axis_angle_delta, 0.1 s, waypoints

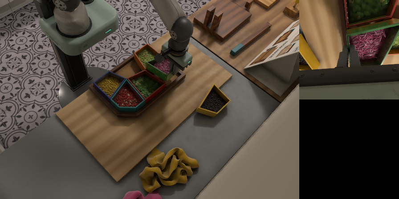R 575 97 970, 0 0 -100, -100 0 0, 4. Base. Camera 943 -435 1845, -34 37 -87, 70 72 3

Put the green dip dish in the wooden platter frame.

position: 0.0 0.0 -0.6; rotation: -0.50 0.31 0.81 0.7; gripper: 0.0
base: 0.0 0.0 0.0
